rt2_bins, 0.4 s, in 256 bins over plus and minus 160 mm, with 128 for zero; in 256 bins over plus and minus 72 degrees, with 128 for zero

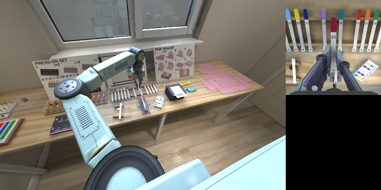R 739 -184 103, 1 0 -100, -9 -100 0, 10. Base. Camera 230 -28 589, 63 -24 -74, -35 -94 0

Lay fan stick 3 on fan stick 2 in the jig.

0 56 128 129 128 128 128 241 128 128 128
